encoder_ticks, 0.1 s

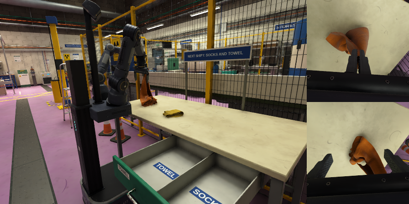R joints -11 12 22 115 -18 51 19, 364 -47 1093, 13 24 -96, -40 90 17, 110. L joints 0 34 16 70 -24 79 -57, 551 181 1117, 3 -9 -100, 96 26 0, 3. Torso joints 568. Base. Camera -467 -1253 1249, 60 76 -24, 78 -63 -5
1927,2189,2302,3361,1846,2634,2266,110,2052,2436,2227,2850,1773,2951,1400,3,568,0,0,2048

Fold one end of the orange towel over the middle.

1927,2189,2302,3361,1846,2634,2266,110,2015,2483,2228,2757,1768,3003,1406,0,568,0,0,2048
